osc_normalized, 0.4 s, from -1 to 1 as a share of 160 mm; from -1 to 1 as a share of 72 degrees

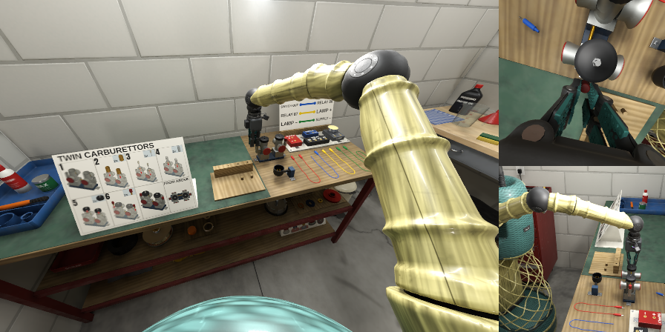R 917 22 122, 1 0 -100, -94 -33 -1, 14. Camera 134 5 592, 78 4 -63, 6 -100 0

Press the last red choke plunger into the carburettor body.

[-0.001, 0.000, -0.051, 0.000, 0.000, 0.000, 0.86]
